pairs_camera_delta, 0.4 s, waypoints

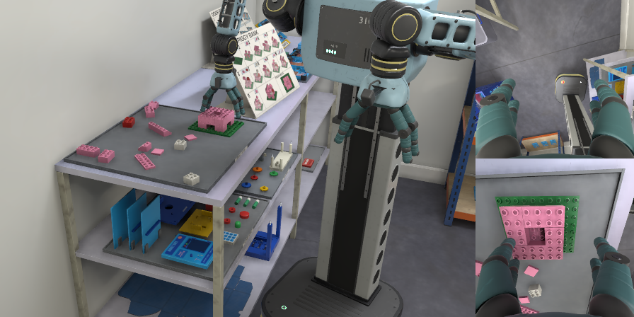R -51 -166 1743, -4 91 42, 92 19 -34, 112, tips 19 -66 131, 19 66 131, -19 66 131, -19 -66 131. L 257 -29 950, -2 89 46, -81 -28 51, 112, tips 19 66 131, 19 -66 131, -19 -66 131, -19 66 131. Base. Camera 728, 2 -89 -45

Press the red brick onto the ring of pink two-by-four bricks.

R: position x=+0 y=-6 z=-3 rotation rx=+0.0 ry=+0.3 rz=+0.0 grip=-31 thumb thumb_x=+0 thumb_y=+20 thumb_z=+0 index index_x=+0 index_y=-19 index_z=+0 middle middle_x=+0 middle_y=-19 middle_z=+0 ring ring_x=+0 ring_y=+19 ring_z=+0 | L: position x=+0 y=+0 z=+0 rotation rx=-0.1 ry=+0.0 rz=+0.0 | base forward=+0 left=+0 turn_left=+0.0
